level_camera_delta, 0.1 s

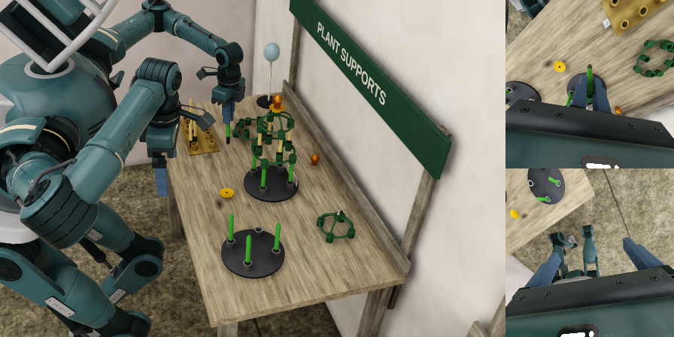R -142 680 830, 1 100 0, -1 0 -100, 110. L -38 898 1349, 0 100 1, 51 0 86, 11. Base. Camera 1740, 2 63 78, 100 -4 0

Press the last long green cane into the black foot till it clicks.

R500500500 L519502445500500500489 B500500500
